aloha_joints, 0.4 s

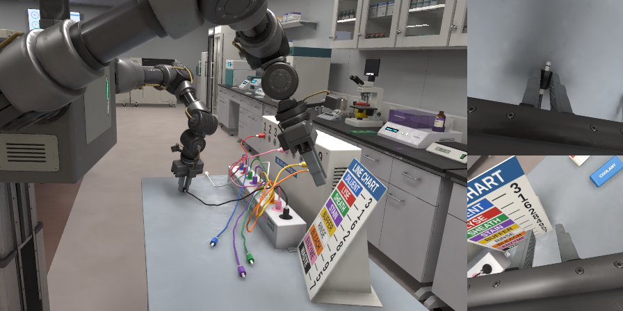R joints 121 14 -120 101 -70 -2 13, 614 -174 292, 44 -16 -88, -34 -94 0, 32. L joints 91 62 -131 120 -73 -20 89, 306 488 22, -16 27 -95, 86 51 0, 15. Torso joints 813. Base. Camera 373 -883 519, 8 96 -25, 100 -8 5
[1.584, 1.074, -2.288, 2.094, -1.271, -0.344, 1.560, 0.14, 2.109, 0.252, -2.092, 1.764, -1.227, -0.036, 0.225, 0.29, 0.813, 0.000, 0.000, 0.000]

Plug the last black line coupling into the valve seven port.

[1.748, 1.070, -2.259, 2.213, -1.409, -0.235, 1.610, 0.00, 2.109, 0.252, -2.092, 1.763, -1.226, -0.036, 0.224, 0.29, 0.813, 0.000, 0.000, 0.000]
